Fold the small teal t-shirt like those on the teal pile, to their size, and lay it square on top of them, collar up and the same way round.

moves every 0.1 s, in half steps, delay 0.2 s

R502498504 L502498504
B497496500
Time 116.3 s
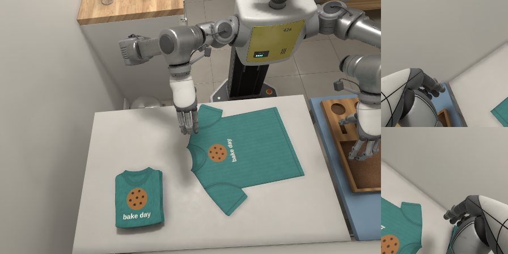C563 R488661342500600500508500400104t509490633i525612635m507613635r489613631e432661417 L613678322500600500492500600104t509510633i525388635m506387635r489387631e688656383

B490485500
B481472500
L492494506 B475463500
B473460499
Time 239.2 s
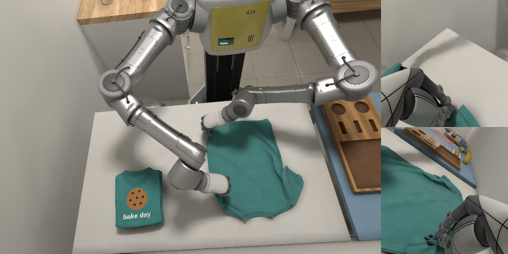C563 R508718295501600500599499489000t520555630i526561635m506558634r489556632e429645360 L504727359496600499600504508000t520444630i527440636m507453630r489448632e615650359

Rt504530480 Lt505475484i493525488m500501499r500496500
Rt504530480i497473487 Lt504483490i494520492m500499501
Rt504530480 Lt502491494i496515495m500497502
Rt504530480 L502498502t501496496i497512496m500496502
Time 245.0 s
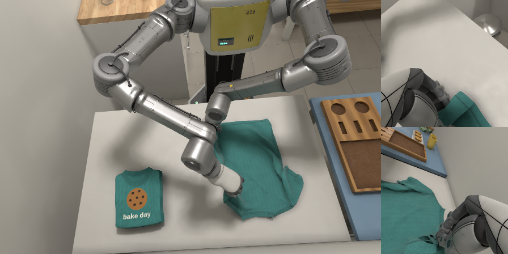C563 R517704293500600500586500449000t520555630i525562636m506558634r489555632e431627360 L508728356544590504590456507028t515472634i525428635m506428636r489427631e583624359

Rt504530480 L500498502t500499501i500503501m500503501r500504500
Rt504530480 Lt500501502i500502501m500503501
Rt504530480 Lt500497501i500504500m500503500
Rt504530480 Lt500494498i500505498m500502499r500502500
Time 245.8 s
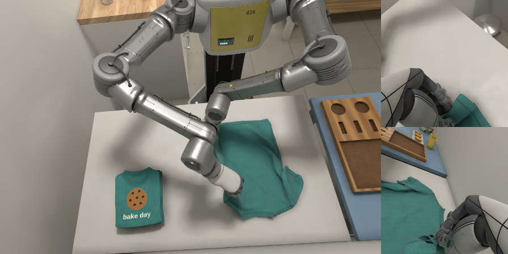C563 R517704293500600500586500449000t520555630i525562636m506558634r489555632e431627360 L507728356544590504590456507000t518456631i525441634m506438634r489437632e583624359

Rt504530480 Lt504469482i498523489m500507497
Rt504530480 Lt504469482r500502500
Rt504530480 Lt504469482i499525488m499508497r500502500
Rt504530480 Lt503469482i496525488r500502500
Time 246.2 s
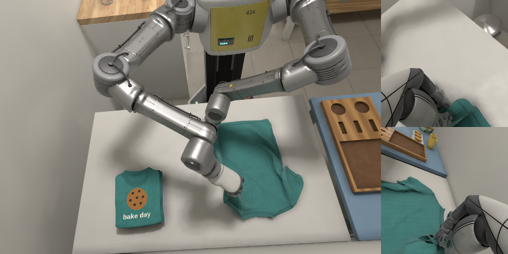C563 R517704293500600500586500449000t520555630i525562636m506558634r489555632e431627360 L508728356544590504590456507000t518452630i523438635m507442632r489441632e583624359

Rt504530480 Lt503470482m499509496r500502500
Rt504530480 Lt503470482i495526488m500509496
Rt504530480 Lt503470482r500502500
Rt504530480 Lt504469482m500509496
Rt504530480 L502498504500500502500t504469482i495526488m500510496
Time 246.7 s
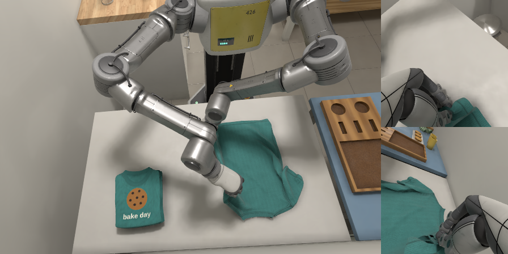C563 R517704293500600500586500449000t520555630i525562636m506558634r489555632e431627360 L508728356543590504590456507000t519451630i525439635m506443633r489444632e583624359

Rt504530480 L502494504500500504500t504468481i495527487
R506496502500502500500t504530480 L504490504500500506500t504468481r500501500
R508496503500504500500t504530480 L505488506499500510500t504467481i495528487m500511495
R510496501500504502500t504530480 L509484509499500518500t504467480e538494499
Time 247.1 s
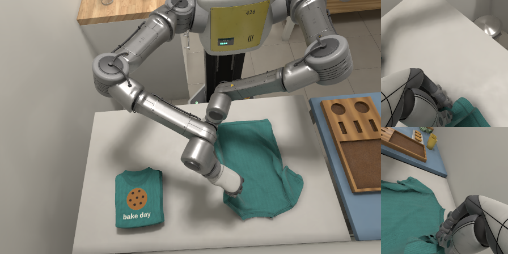C563 R518703293500600500586500449000t520555630i525562636m506558634r489555632e431627360 L508727356541591504591459507000t519451631i525439636m506443634r489445632e585624359

R512496501500506500500t504530480 L513482509498500522500t504467480i495528486r500501499e556500499
R516498503498508500500t504530480 L517482509498500526500t504466479i495529485m499512494r500502499
R520500504498508500500t504530480 L519484510498500530500t504466479
R524500502500508500500t504530480 L523486510497500534500t504466479r500501500
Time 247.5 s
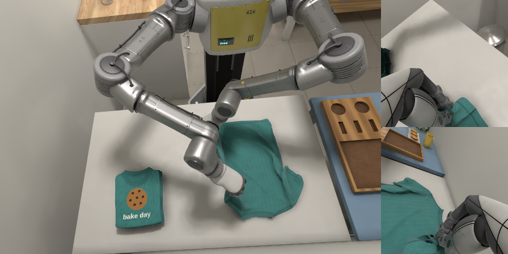C563 R520703293500600500584500445000t520555630i525562636m506558634r489555632e433627360 L509724358526596502596474508000t519451631i525439636m506443634r489447631e597624359

R526502500500510500500t504530480 L527490508497500534500t504466479
R524502500500510500500t504530480 L529492508497500532500t504466479i494529486
R522502502500508500500t504530480 L525494508498500528500t504466479
R516502503500506500500t504530480e519500491 L520496506498500520500t504466480
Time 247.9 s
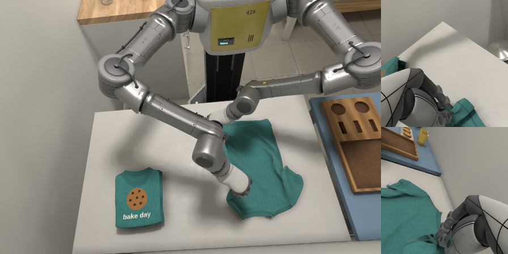C563 R525704293500600500580500439000t520555630i525562636m506558634r489555632e436627358 L513721359502600500600498508000t519451631i525439636m505444634r489448631e619636360

R512500503498504500500t504530480 L512498503499500514500t504465480
R506498502t504530480 L506500502499500508500t504465480r500501500
R502500502500502500500t504530480 Lt504465479
Rt504530480 Lt504465478i493529485m501513493
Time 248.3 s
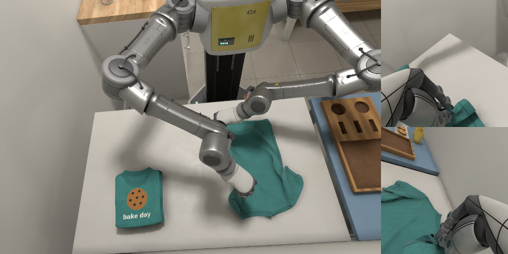C563 R528704293500600499578500437000t520555630i525562636m506558634r489555632e438627357 L516721360490600499599510508000t519450632i526440637m505443635r489448631e629645364

Rt504530480 Lt504465478
Rt504530480 Lt504465478i493530485
Rt504530480 Lt505465478
Rt504530480 Lt505465478
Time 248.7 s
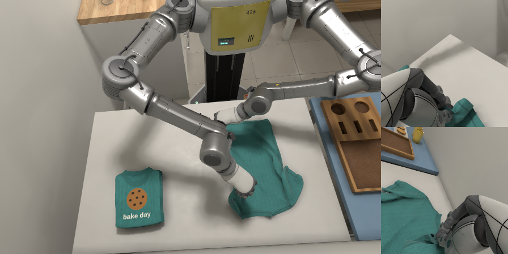C563 R528704293500600500577500436000t520555630i525562636m506558634r489555632e438627357 L516721359490600499599510508000t519451632i526439637m509443635r489448631e629645364

Rt504530480 L500500504t505465478
Rt504530480 Lt505465478
Rt504530480 L500498502t505465478
Rt504530480 L500498502t505465478
Rt504530480 Lt505465478
R502498502t504530480 L502498502500500502500t505465478
R508500503t504530480 L504498502500500504500t505465478
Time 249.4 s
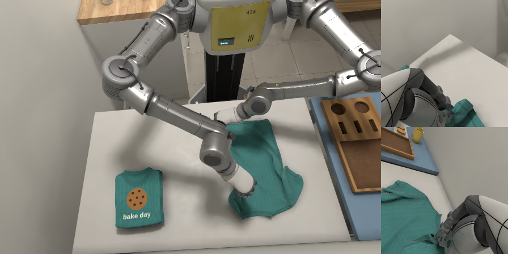C563 R528704293500600500577500436000t520555630i525562636m506558634r489555632e438627357 L516721360490600499599510508000t519451632i526439637m509443635r489448631e629645364

R514502503500502500500t504530480 L506500504500500506500t505465478
R520506504500506500500t504530480 L510502505499500510500t505465478
R526510502500508500500t504530480 L514502505499500516500t505465478
R534516503500510500500t504530480 L516504505498500520500t505465478
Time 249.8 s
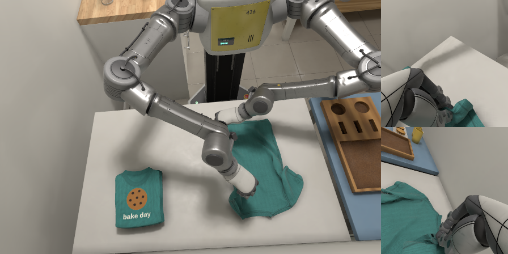C563 R529705293500600500576500435000t520555630i525562636m506558634r489555632e439628357 L516721360487599499599513508000t519451632i526439637m509443635r489448631e631647364

R540522503500510500500t504530480 L518506503498500522500t505465478
R538526503500512500500t504530480 L520508504498500522500t505465478
R534528503500514500500t504530480 L518508505498500522500t505465478
R530530502498514500500t504530480 L516512505500500520500t505465478
